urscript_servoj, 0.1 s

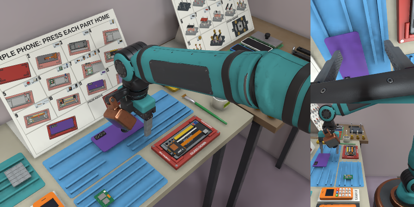R joints 22 0 113 0 67 -91, 590 -213 33, 0 0 -100, -93 36 0, 81. Camera 264 336 702, 32 -66 -68, -90 -44 0
servoj([0.3844, -0.0037, 1.9647, 0.0038, 1.1755, -1.5909])
rq_move(68)

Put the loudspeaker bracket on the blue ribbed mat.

servoj([0.4812, -0.0816, 2.0372, 0.0016, 1.1838, -1.6868])
rq_move(135)
